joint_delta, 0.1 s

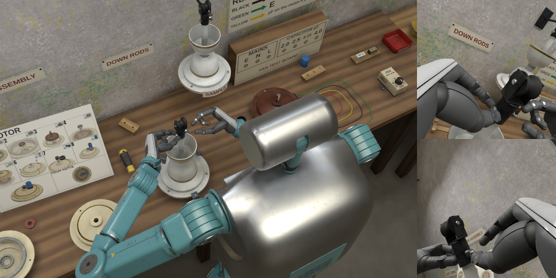R joints 20 23 -50 102 4 14 90, 407 64 1154, 0 100 0, 85 0 52, 5, tips 15 32 124, 15 61 126, 7 43 74. L joints 11 67 -32 134 24 -21 113, 406 143 1156, 18 -92 -35, -98 -19 0, 0, tips 15 -36 124, 17 -56 126, 6 -44 64. Torso joints 453. Base. Camera -373 444 2452, 47 -26 -84, -46 -89 1

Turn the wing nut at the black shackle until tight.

Rt500500500i500500500m500499500 L599535402467589563440500t502485495i502514494m500499498 B500500500
